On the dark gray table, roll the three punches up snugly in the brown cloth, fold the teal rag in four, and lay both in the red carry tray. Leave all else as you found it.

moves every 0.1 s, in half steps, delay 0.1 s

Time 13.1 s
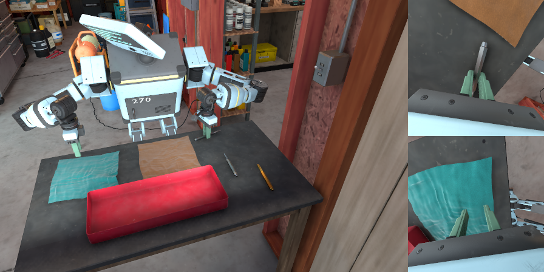C535 R369676473500600500473500596036e308653507 L506694527500600500445500583014e570651568

L500448500
L496426492
L489418482e495448458
L469436447500508500500e482440429
L446464415500514500500e460448400
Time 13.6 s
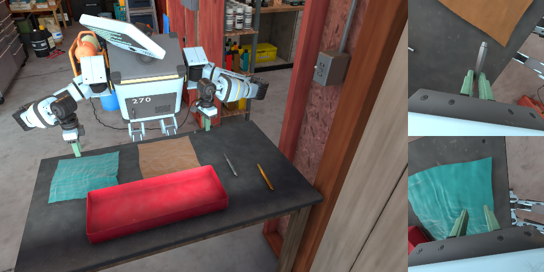C535 R369676473500600500473500596036e308653507 L504678524500600500445500584014e568640558

L434486394500516500500e442462390
L432496389498516499500e435480398
L430498386498516499500e425494403
L429500385497518501500e420498412
L429500385497518501500
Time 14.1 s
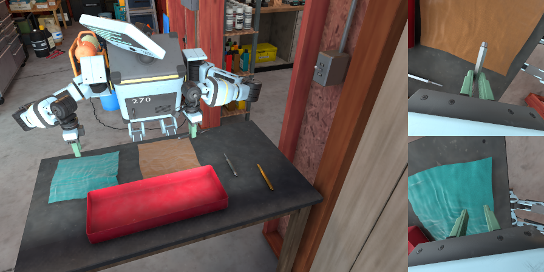C535 R369676473500600500473500596036e308653507 L486675495500600501459500591014e548635530

L430502386498516499500
L434508389498516499500
L440518402497516501500
L462532437
L484542472
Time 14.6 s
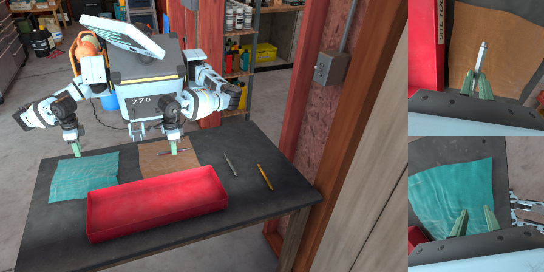C535 R369676473500600500473500596036e308653507 L468677467500600500473500596014e525635515

L499530491
L501512498
hold
hold
L503512499
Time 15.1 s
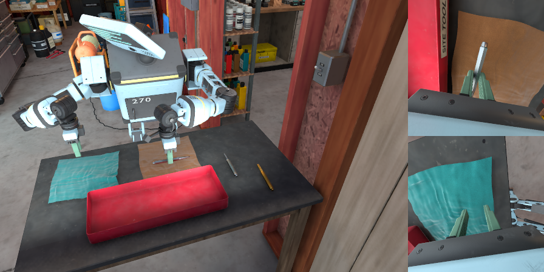C535 R369676473500600500473500596036e308653507 L467683465500600500473500596014e525637515

L504526495500498500500e500506500
L506534494500496500500
L506534494500494500500
L506534494500494500500
L504526495500496500500
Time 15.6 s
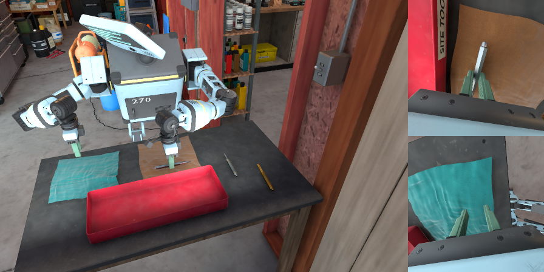C535 R369676473500600500473500596036e308653507 L468690464500600500470500595014e525641516

L501514496
hold
L500500500
hold
L499500502500500500510
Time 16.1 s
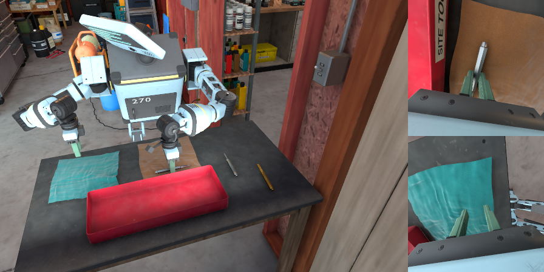C535 R369676473500600500473500596036e308653507 L469693463500600500469500595014e525642516

L499500502500500500507
hold
hold
L500496500
L500476500
L500452500
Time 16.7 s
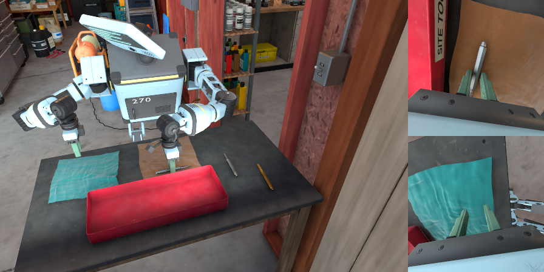C535 R369676473500600500473500596036e308653507 L469691464500600500469500595021e525641516

L502432501
L508422501500496500500
L532438504500478500500e519464506
L561460508502456501504e542478520
L590482513502436501500e563492534
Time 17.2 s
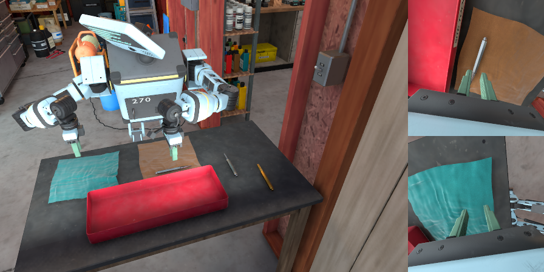C535 R369676473500600500473500596036e308653507 L476675464500600500453500588024e530633517

L606496516500424500503e572500543
L613500515500420500500
L611500514500418500503
L613502516500418500500
L613502516500420500500
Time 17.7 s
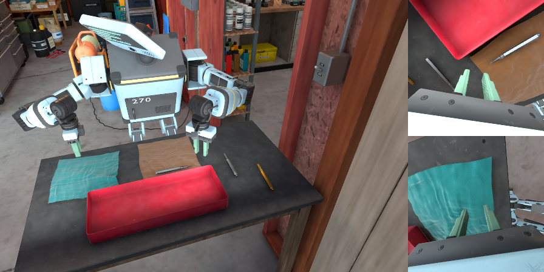C535 R369676473500600500473500596036e308653507 L506674468500600500405500532030e549634530

L609504515502420501500e548500552
L601510515502424501500e541498547
L575528510500446500500
L547546505500468500503
L522554503500486500500
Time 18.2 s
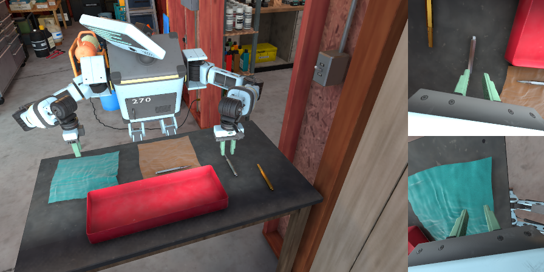C535 R369676473500600500473500596036e308653507 L529680471500600500403500476033e558636541

L506548500
L500530500
hold
hold
hold
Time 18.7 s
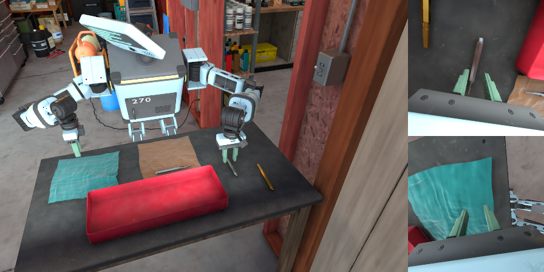C535 R369676473500600500473500596036e308653507 L530687471500600500403500474033e559640542

L507510492500498500500
L514524484
L511534487
L504532495
L500520500
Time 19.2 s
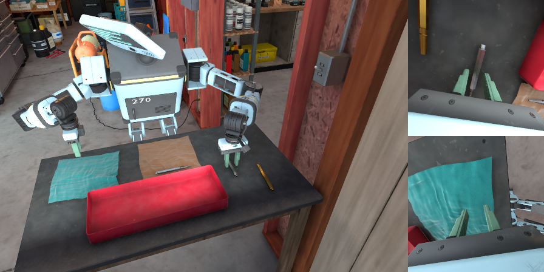C535 R369676473500600500473500596036e308653507 L532693469500600500404500473033e558642541

L500506500
hold
hold
L500500500500500500467
hold
hold
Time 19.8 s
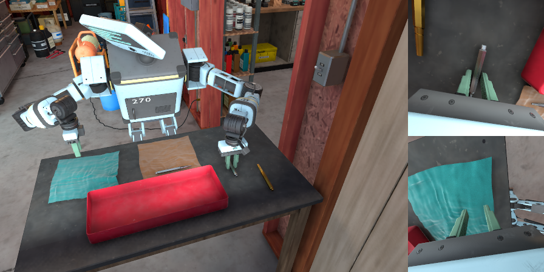C535 R369676473500600500473500596036e308653507 L532694469500600500404500473014e558643541

hold
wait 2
L500476500
L498450499
L494426500e500460494
L480418502500506500500e495462490
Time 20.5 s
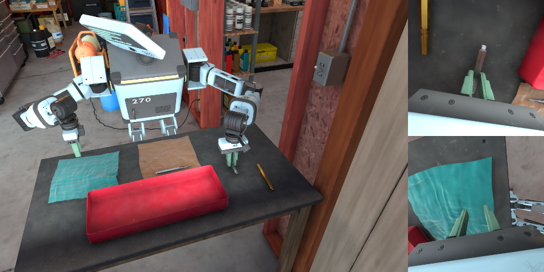C535 R369676473500600500473500596036e308653507 L532687469500600500404500473014e558638541

L453434503500530500500e487472481
L423466504501556498500e478486472
L400488502501572498500e470494465
L386496502500580500500e461498458
L380502504500582500500e454500453
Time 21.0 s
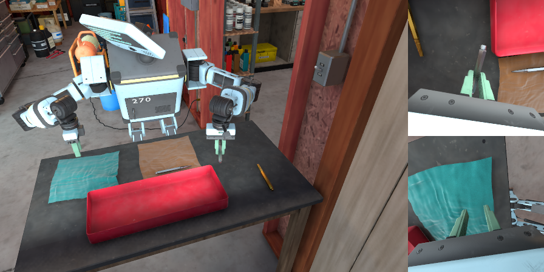C535 R369676473500600500473500596036e308653507 L513675470500600500401500517014e551634533

L380500504500580500500e450500454
L381498502500580500500e442496451
L383502503500580500500
L396510503500576500500
R500500500 L413520502499570502500
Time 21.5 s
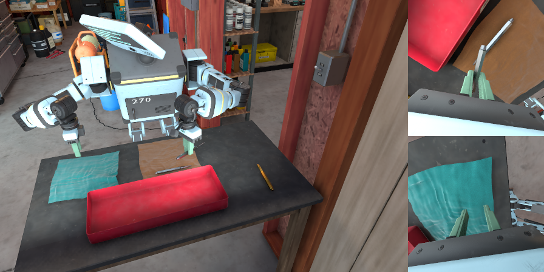C535 R369676473500600500473500596036e308653507 L481676471501600500441500581014e535634520

L438530503499550502500
L458538501500530500500
L473544499500512500500
L481550500
L491548501e497520501
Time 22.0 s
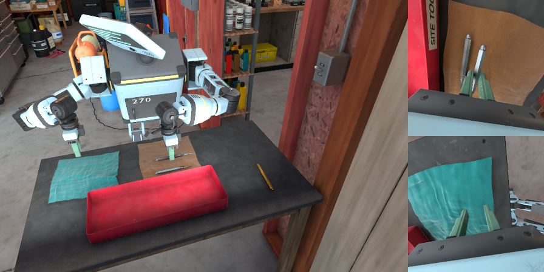C535 R369677473500600500473500596036e308653507 L467686472500600500471500596014e528641517

L498542499e499514502
L500524500
hold
hold
hold
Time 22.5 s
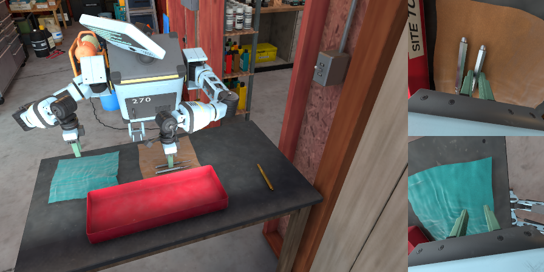C535 R369677473500600500473500596036e308653507 L466693472500600500470500596014e528643517

hold
L500500500500500500510
L500500500500500500507
hold
hold
L500496500
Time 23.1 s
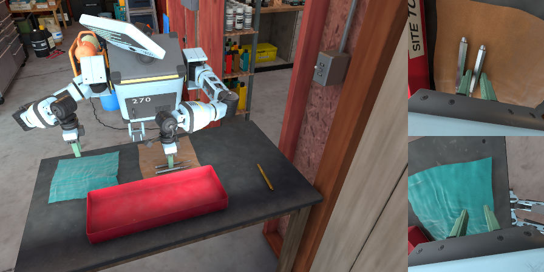C535 R369677473500600500473500596036e308653507 L466693472500600500470500596021e528643517

L500478500
L500454500
L502434501
L507424498500498500500
L536436493499484502500
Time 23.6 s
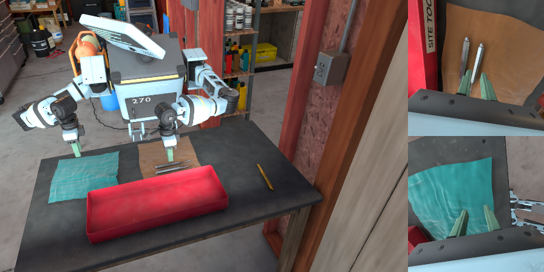C535 R369676473500600500473500596036e308653507 L467680471500600500470500595021e528636517

L570456487499468504503
L601480481499456504500e560488535
L620494477499448504500e566494543
L627500475496446505500e564502547
L626500477496446505503e555504544
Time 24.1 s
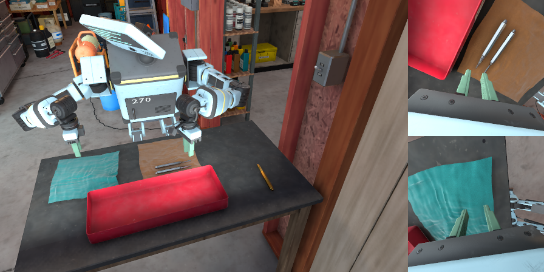C535 R369676473500600500473500596036e308653507 L494674466497600497434500575024e543634526

L627500475497444503500e546502540
L627500475495444503500e540500539
L625500474495446503500e533500534
L627500475495444503503e527496528
L627500475493444502500
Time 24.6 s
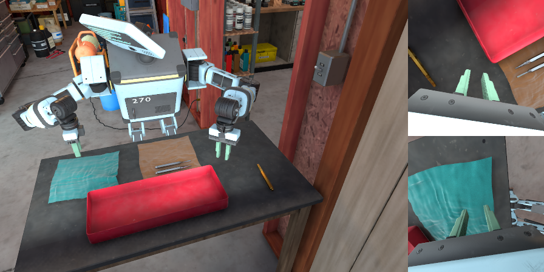C535 R369677473500600500473500596036e308653507 L528674459496600491405499532030e554634535

L627500475494446500500
L627502475494446500500
L618506476494448498500
L590528482496460499500
L554548489496476499503
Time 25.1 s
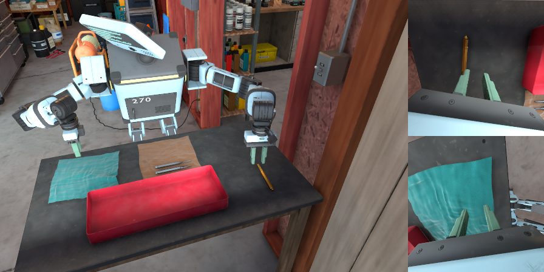C535 R369676473500600500473500596036e308653507 L560677453502599486401499485030e554634536

L525556494
L509548497e501514503
L500528500
L498508499
L498500499500500500500
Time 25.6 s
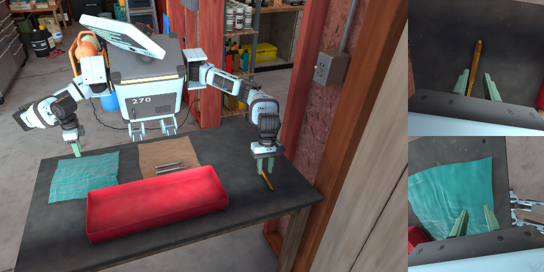C535 R369676473500600500473500596036e308653507 L563686452503599485402500481033e554637536

hold
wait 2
L508514496500498500500
L513526492500496500500
L510532495
L504530499
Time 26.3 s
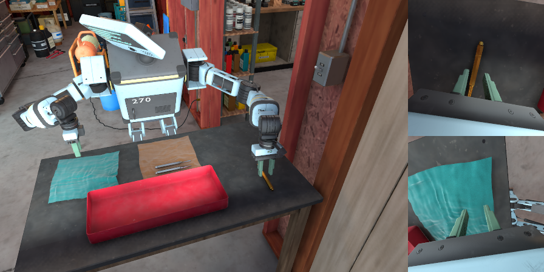C535 R369677473500600500473500596036e308653507 L565690451503599485402500479033e553639535

L500520500
hold
hold
L500500500
L500500500500500500467
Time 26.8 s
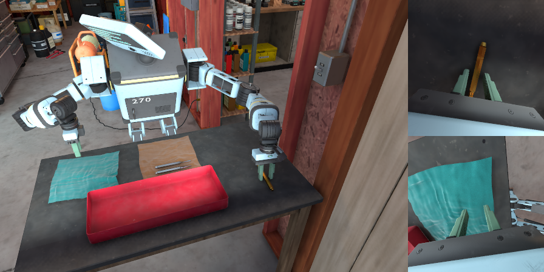C535 R369676473500600500473500596036e308653507 L565694451503599485402500479033e553640535

hold
hold
L500500500
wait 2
L500478500
L500452500
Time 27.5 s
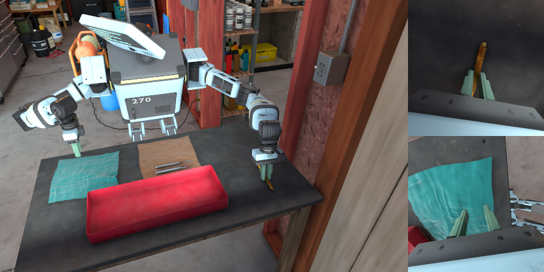C535 R369677473500600500473500596036e308653507 L565693451503599486402500479014e553640535

L493426502
L481416506500504500500
L444434515500522500500
L408462524500542500500e520492523
L386486532501552498500e517500518
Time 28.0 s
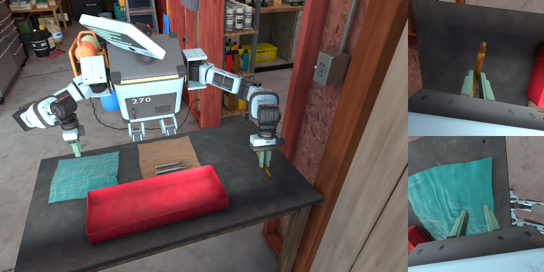C535 R369676473500600500473500596036e308653507 L557676453502599485401500490014e556634538

L375496534502554501500e510504514
L370504535502554501500e503510505
L370502535502554501500e496506494
L372502535502554501500
L370502535500554500500
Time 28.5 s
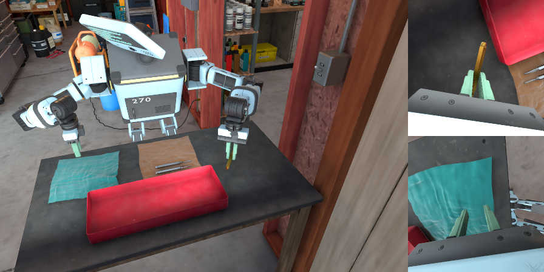C535 R369677473500600500473500596036e308653507 L523675462495599486408501539014e556635538

L370502535499554502500
L370502535501554503500
L372500535502554501500e459502459
L375502534500554500500e455498458
L379508533500554500500e453504459
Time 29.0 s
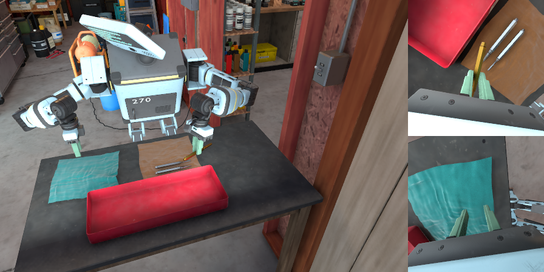C535 R369676473500600500473500596036e308653507 L488675472489599491439500579014e547637529

L391518531500550500500e450508460
L419530521500538500500
L447540514500524500500
L470546509
L484548505499502502500
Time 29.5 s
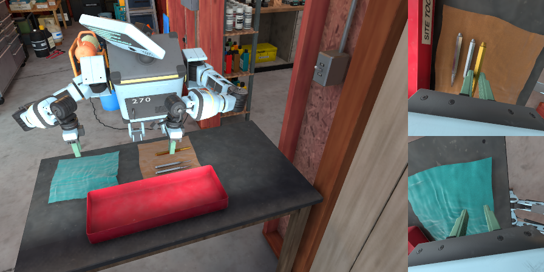C535 R369677473500600500473500596036e308653507 L465683479486599495470500596014e537641522

L491548501
L497542501
L500524500
hold
L500498500
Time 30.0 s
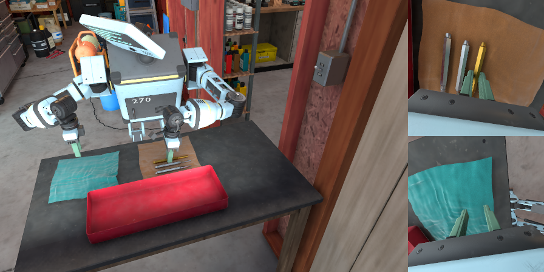C535 R369676473500600500473500596036e308653507 L464693479486599495471500596014e536647523

hold
R503500499 L500500500500500500510
R521502494e514502484 L500500500500500500507
R546504490e530500466 L500496500
R573506484e551498448 L503476499
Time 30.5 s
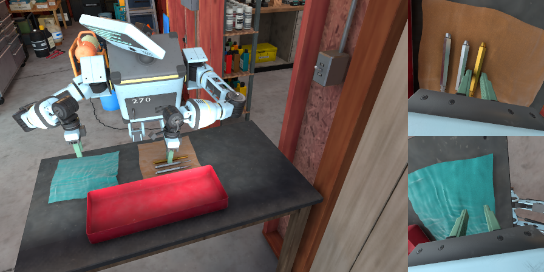C535 R374677472500600500473500596036e311653503 L464693479486599495471500596021e536646522

R594508479e568490436 L508454494501500498506
R606510474498498499500e577480433 L539456479502500494500
R610510473e580472436 L571468463504500489508
R611510476500498500500e583464441 L594486451507500485500
R609510475e582458449 L600498447505500485503
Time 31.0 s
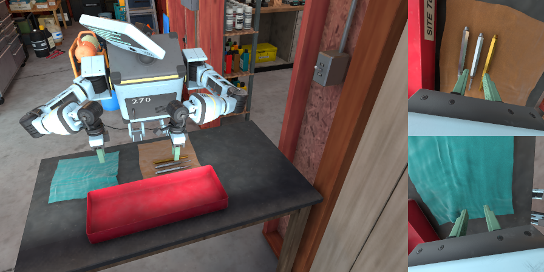C535 R402680465500600500472500596036e332647486 L477684472493600498471500596033e538639523

R608510473e589456456 L584504456504500487500
R610510473e597470463 L558504471503500491500
R610510473498498499500 L530502485
R609510475
R607510477
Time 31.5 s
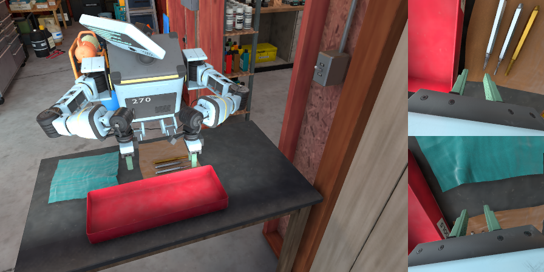C535 R432682457499600500471500596036e359641476 L491684465500600501471499596036e540637523

R601510477
R578508482501498498500
R555506487
R527504494
hold
